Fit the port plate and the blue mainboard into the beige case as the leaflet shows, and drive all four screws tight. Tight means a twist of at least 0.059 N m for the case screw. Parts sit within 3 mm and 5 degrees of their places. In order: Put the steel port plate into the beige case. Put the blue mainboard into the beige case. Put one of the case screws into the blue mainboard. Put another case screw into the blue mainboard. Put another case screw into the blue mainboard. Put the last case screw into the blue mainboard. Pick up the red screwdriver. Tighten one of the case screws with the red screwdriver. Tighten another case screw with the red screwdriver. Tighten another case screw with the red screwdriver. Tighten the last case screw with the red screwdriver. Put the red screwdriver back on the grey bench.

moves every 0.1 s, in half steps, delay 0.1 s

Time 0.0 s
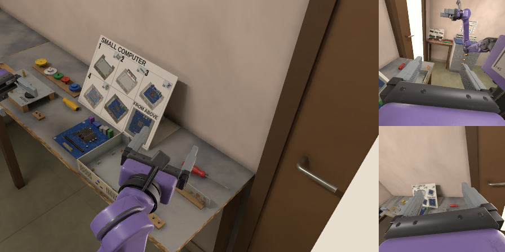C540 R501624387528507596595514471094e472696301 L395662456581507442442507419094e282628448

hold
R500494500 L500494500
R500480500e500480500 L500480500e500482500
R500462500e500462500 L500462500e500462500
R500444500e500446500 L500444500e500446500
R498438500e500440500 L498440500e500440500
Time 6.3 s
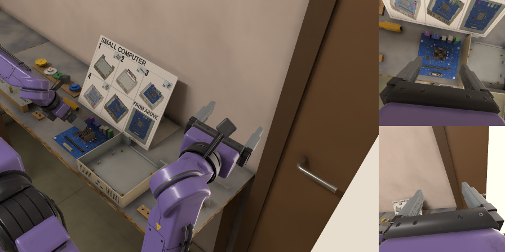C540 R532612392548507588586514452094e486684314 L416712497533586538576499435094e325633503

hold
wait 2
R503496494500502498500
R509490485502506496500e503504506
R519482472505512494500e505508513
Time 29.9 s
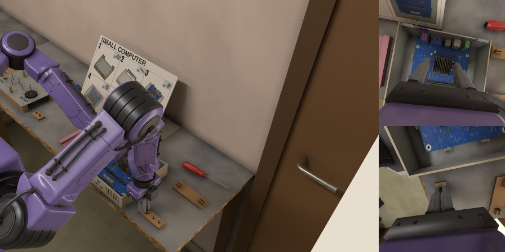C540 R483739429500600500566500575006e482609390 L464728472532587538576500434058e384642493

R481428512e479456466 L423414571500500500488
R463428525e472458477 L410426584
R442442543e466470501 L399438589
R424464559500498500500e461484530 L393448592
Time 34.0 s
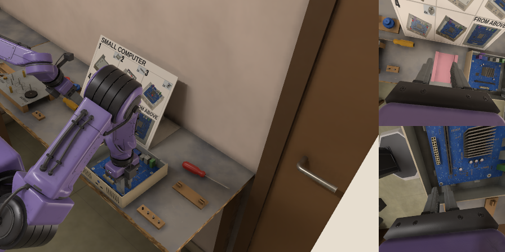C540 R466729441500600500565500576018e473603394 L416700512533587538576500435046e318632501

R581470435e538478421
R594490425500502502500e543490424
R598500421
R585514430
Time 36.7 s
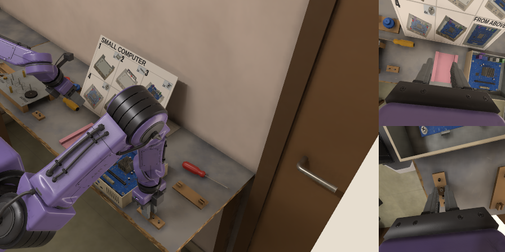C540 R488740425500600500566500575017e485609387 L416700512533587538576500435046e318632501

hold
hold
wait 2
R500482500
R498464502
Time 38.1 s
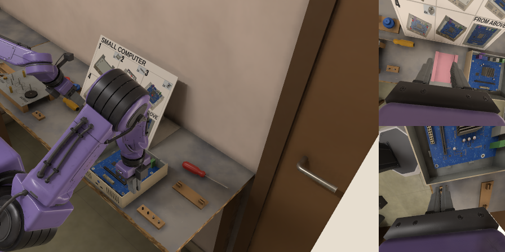C540 R471725439501600499566500575006e474601391 L416700512532587538576500435046e318632501

R380500599502498502500e440520577
R380500599e439524574
R380500599e437528572
R384502597e439534569
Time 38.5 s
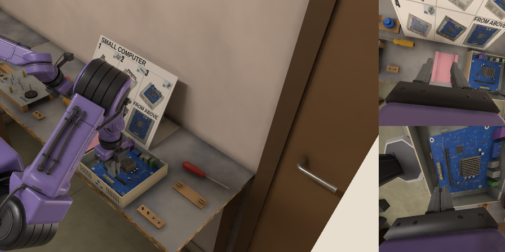C540 R452724454501600499566500575006e464605402 L416700512532587538576500435046e318632501

R399512585e456544560
R419524567e473550552
R450542541e494554542
R474552522e507552533
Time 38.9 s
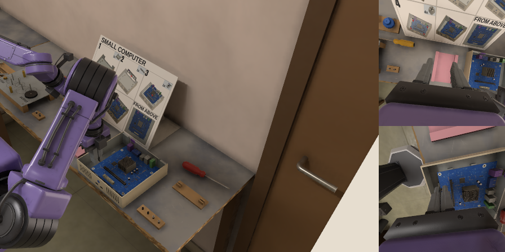C540 R438727466500600499566501575006e458612411 L416700512533587538576500435046e318632501

R491544509e512540521
R498528502
hold
hold
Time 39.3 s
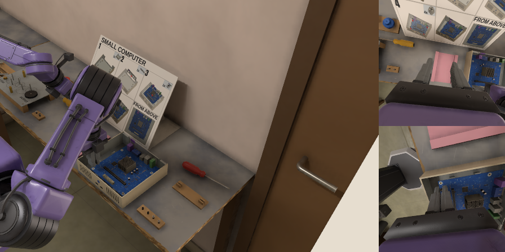C540 R437733467500600500566500576006e460617414 L416700512533587538576500435046e318632501

hold
hold
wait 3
R498516502
R496530504
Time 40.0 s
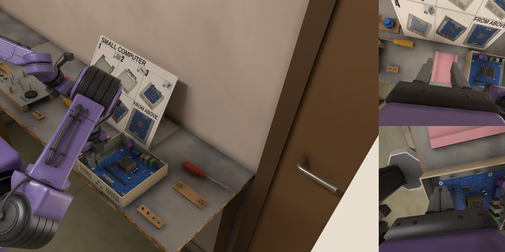C540 R437733467500600500566500575006e460617414 L416700512533587538576500435046e318632501

R496538504
R496532504e503526512
R498526502e507522507
R498518500e512520505
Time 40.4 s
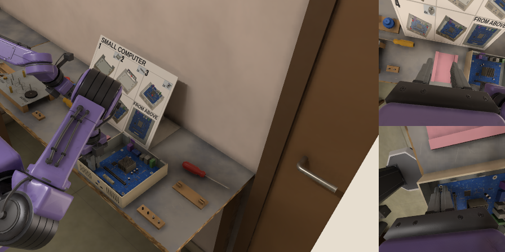C540 R436738468500600500566500576006e460621416 L416700512533587538576500435046e318632501

R500512498e510514503
hold
hold
hold
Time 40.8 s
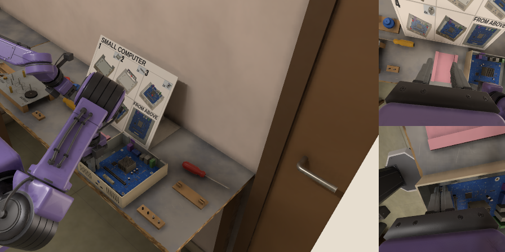C540 R436739468500600500566500575006e461622416 L416700512533586538576500435046e318632501

hold
R500502498
R500498498
R500496498
hold
R502498498
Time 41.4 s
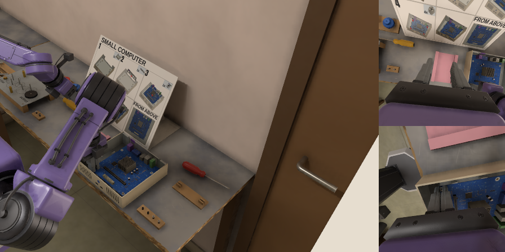C540 R436739467500600500566500575006e461622416 L416700512533587538576500435046e318632501

R502502498
R502506500
R500508500
hold
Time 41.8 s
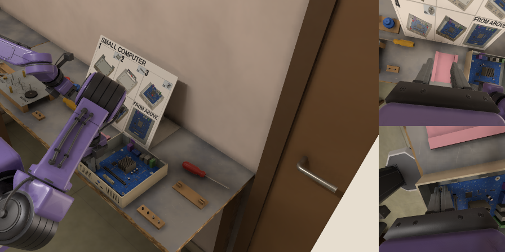C540 R437739467500600500566500575006e461622416 L416700512533587538576500435046e318632501

hold
R500506500
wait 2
R500502500
R500496500
R498496502
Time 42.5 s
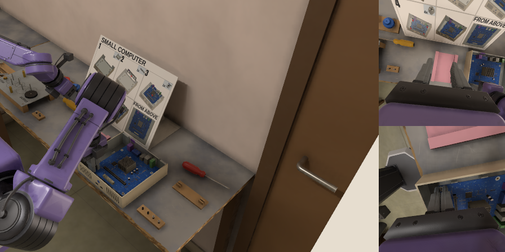C540 R436739467500600500566500575006e461623416 L416700512533587538576500435046e318632501

hold
R496498502
R498502502
R498506500
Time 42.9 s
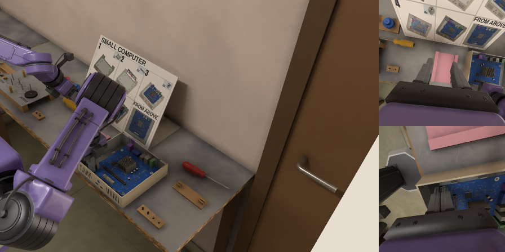C540 R436739468500600500566500575006e461622416 L416700512533587538576500435046e318632501

R500510500
hold
hold
hold
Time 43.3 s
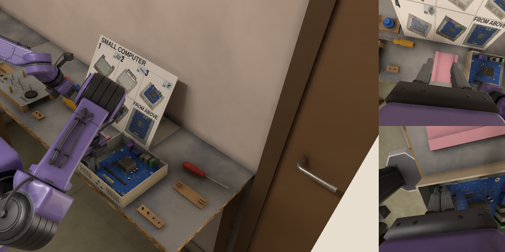C540 R436739468500600500566500575006e461623416 L416700512533586538576500435046e318632501

hold
R500502500
R500498500
R502496500
R504496500
R504498500
R502502498
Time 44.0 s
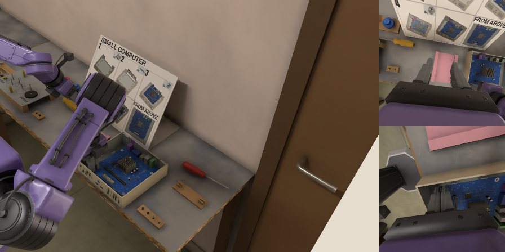C540 R436739468500600500566500576006e461623416 L416700512533587538576500435046e318632501

R500506498
R500508500
R500508500
hold
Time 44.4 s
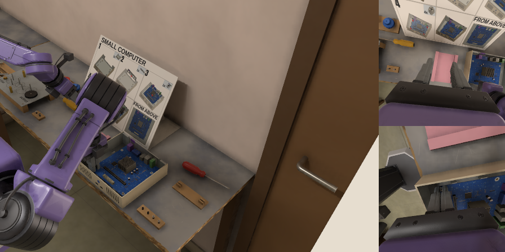C540 R436739468500600500566500575006e462623416 L416700512533586538576500435046e318632501

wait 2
R500502500
R500498500
R498496498
hold
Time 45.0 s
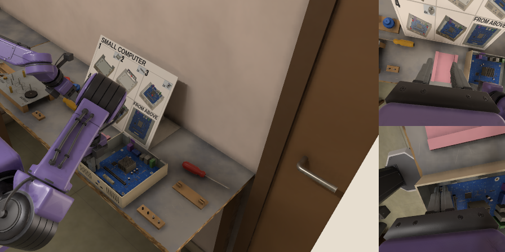C540 R436739468500600500566500575006e462623416 L416700512533587538576500435046e318632501

R496498496
R498502498
R498506498
R500508500
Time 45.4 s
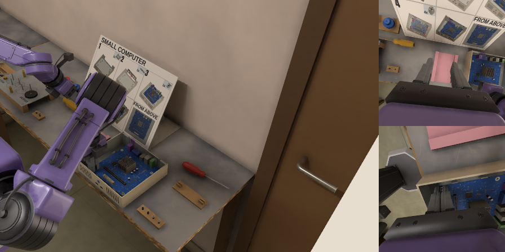C540 R436739467500600500566500575006e461622416 L416700512533587538576500435046e318632501

hold
R500504500
hold
hold
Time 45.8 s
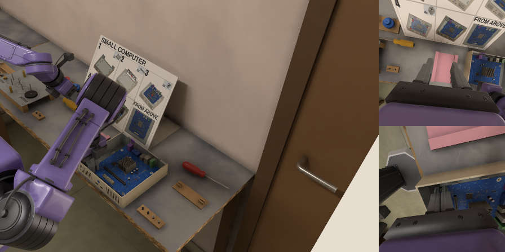C540 R436740467500600500566500575007e461623416 L416700512533587538576500435046e318632501

hold
R500502500500500500514
R500502500500500500509
hold
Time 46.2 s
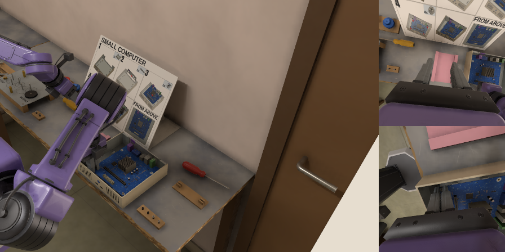C540 R436740467500600500566500575018e461623417 L416700512533587538576500435046e318632501

hold
R500496500
R500482500
R500462500
R502436498500500500506e500456476
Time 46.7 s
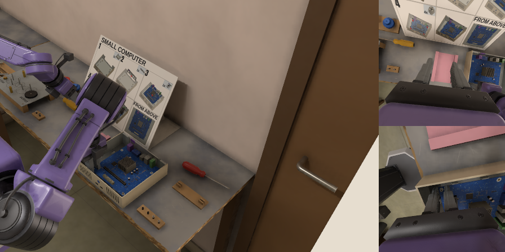C540 R436740467500600500566500575015e461623416 L416700512533587538576500435046e318632501

R505418494
R522420480500500500496
R544434462
R570458440
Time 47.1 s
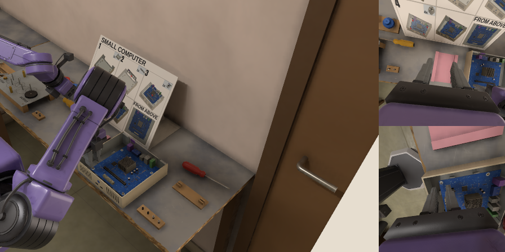C540 R438728466500600500566500575021e464613410 L416700512533587538576500435046e318632501

R592478424500500500507
R603492413e557466427
R607498408e555470425
R607500408e552474423
